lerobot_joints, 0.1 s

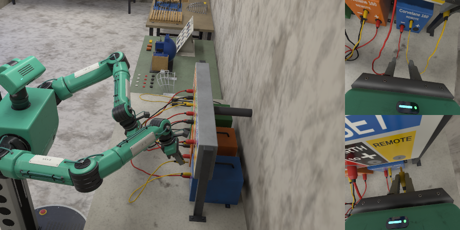R joints 105 21 -96 75 79 -76 55, 781 -95 261, 49 0 -87, 1 -100 1, 15. L joints 115 20 -104 105 81 -76 88, 607 8 244, 51 -1 -86, 1 -100 1, 35. Torso joints 625. Base. Camera 726 -1201 1287, 0 82 -58, 100 5 7
{"right_j1.pos": 104.6, "right_j2.pos": 21.4, "right_j3.pos": -96.0, "right_j4.pos": 74.7, "right_j5.pos": 79.4, "right_j6.pos": -75.6, "right_j7.pos": 54.8, "right_grip.pos": 13, "left_j1.pos": 115.1, "left_j2.pos": 19.7, "left_j3.pos": -104.0, "left_j4.pos": 105.0, "left_j5.pos": 80.6, "left_j6.pos": -75.7, "left_j7.pos": 87.7, "left_grip.pos": 32, "t1.pos": 625.4, "forward.pos": 0.0, "left.pos": 0.0, "turn_left.pos": 0.0}

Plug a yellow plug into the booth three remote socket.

{"right_j1.pos": 104.6, "right_j2.pos": 21.2, "right_j3.pos": -96.0, "right_j4.pos": 74.1, "right_j5.pos": 79.5, "right_j6.pos": -75.6, "right_j7.pos": 54.5, "right_grip.pos": 0, "left_j1.pos": 115.0, "left_j2.pos": 19.7, "left_j3.pos": -104.0, "left_j4.pos": 105.0, "left_j5.pos": 80.6, "left_j6.pos": -75.7, "left_j7.pos": 87.7, "left_grip.pos": 32, "t1.pos": 625.4, "forward.pos": -0.1, "left.pos": 0.0, "turn_left.pos": 0.0}
